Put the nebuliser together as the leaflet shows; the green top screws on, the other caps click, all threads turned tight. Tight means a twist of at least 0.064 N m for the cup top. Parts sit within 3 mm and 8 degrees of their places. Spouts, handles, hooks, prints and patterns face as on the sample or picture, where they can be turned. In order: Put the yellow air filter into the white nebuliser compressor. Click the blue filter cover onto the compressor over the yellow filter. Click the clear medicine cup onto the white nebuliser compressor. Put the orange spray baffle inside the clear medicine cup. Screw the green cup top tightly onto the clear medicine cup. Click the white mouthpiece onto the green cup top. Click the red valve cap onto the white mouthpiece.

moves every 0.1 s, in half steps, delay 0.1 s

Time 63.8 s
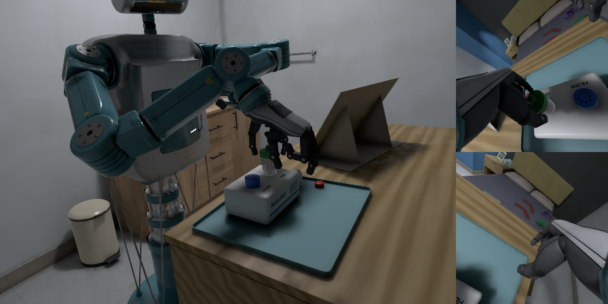C518 R529556385508599510579500439035t515513624i515581625m507544574e440538381 L524565439500600500402500518039t515491624i515416625m506457574e539504503

hold
hold
Lt500497500i500503500
Lt500496500i500505500
Lt500496500i500505500
Lt500496500i500505500
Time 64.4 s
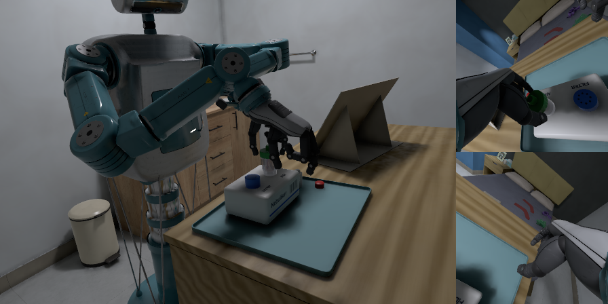C518 R529556385508599510579500439035t515513624i515581625m507544574e440538381 L524565439500600500402500518035t515488624i515419625m506457574e539505503

Lt500496500i500505500
Li500505500
Lt500501500i500501500
Lt500490499i501511499m500500498
Lt501480497i502520496m500500497
Lt502474494i503526493m500500497
L500500500500506500500m500500497
L500500500500526500500t502473494i503527493m500500497
